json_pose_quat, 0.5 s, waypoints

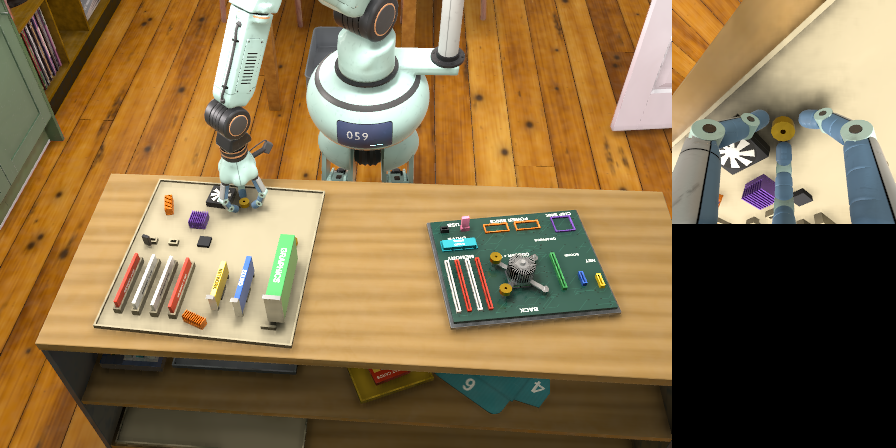R 365 -273 22, 0 0 -100, 95 31 0, 36, tips 0 -26 146, 23 13 146, -23 13 147. Base. Camera 1474 85 1176, -67 -9 -74, -8 100 -4
{"arm": {"position": [0.365, -0.273, 0.022], "rotation": [0.001, 0.588, 0.809, 0.001], "gripper": 0.036, "thumb": [0.000, -0.026, 0.146], "index": [0.023, 0.013, 0.146], "middle": [-0.023, 0.013, 0.147]}, "base": [0.000, 0.000, 0.000]}

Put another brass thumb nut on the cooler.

{"arm": {"rotation": [0.001, 0.592, 0.806, 0.001], "gripper": 0.026, "thumb": [0.000, -0.021, 0.146], "index": [0.019, 0.011, 0.146], "middle": [-0.018, 0.010, 0.146]}}
